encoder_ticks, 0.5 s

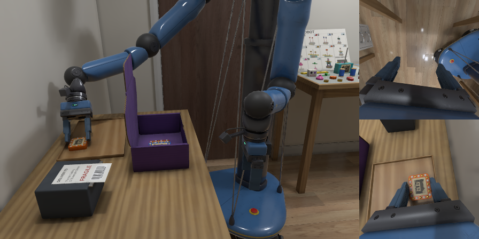R joints 5 50 33 37 -67 108, 764 -152 833, 34 53 -78, 84 -54 0, 55. L joints 15 4 100 1 -102 119, 454 311 750, 3 0 -100, -72 -69 -2, 94. Torso joints 628. Base. Camera 1060 646 1211, -64 -67 -38, -72 70 -3
2105,2612,2422,2471,1287,3273,55,2214,2091,3188,2055,887,3406,94,628,0,0,2048

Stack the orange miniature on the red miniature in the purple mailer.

2114,2576,2582,2448,1182,3343,45,2214,2091,3187,2055,887,3406,94,628,0,0,2048
